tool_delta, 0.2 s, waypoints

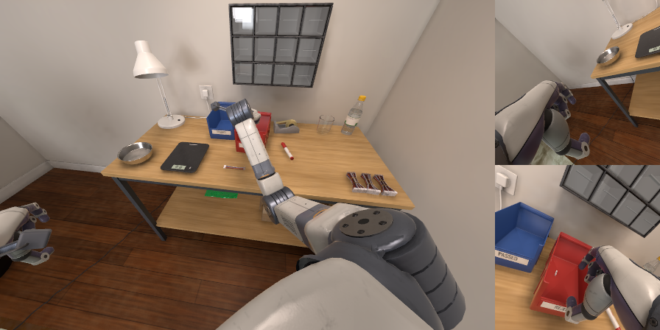R -7 374 668, -4 93 37, 36 -33 87, 35, tips 15 12 113, 15 82 115, 6 44 74, -10 40 66, -21 39 59. L -436 354 166, -19 94 28, 53 34 -78, 39, tips 15 -10 115, 15 -84 117, 6 -43 74, -10 -40 66, -21 -39 60. Head -38 42. Camera 1263, 0 67 74, 100 0 0

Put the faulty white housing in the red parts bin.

R469469475499498497504t499498501i500503501m500500500r500500500l500501499 L500500500500500500499t500500500i500500500m500500500r500500500l500500500
